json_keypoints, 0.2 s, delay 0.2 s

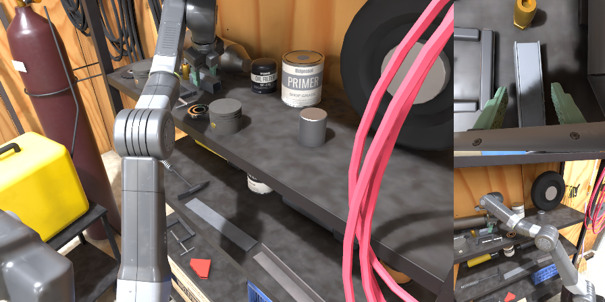R 724 -71 1408, 40 13 -91, 70 -68 21, 54. Camera -276 -250 1829, 82 11 -57, 8 -99 -7
{"arm": {"points": [676.3, -86.6, 1517.2, 698.2, -45.5, 1400.6, 749.9, -96.2, 1415.9]}}

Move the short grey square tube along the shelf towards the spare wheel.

{"arm": {"points": [682.5, -83.5, 1503.6, 719.1, -56.4, 1391.3, 742.8, -79.7, 1398.5]}}
